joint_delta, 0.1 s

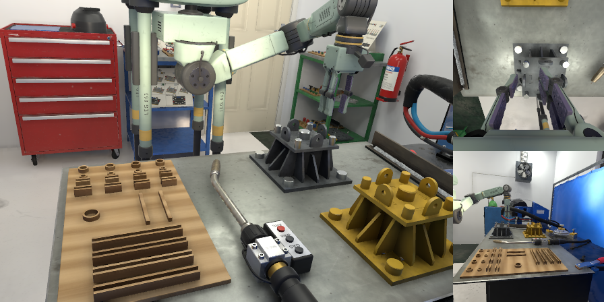R joints -91 110 69 101 66 105 -17, 594 265 208, 0 0 -100, -1 -100 0, 41. Torso joints 592. Base. Camera 1265 -314 432, -84 36 -40, 36 93 8

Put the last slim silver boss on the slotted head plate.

R481519447513459534476540 B500500500
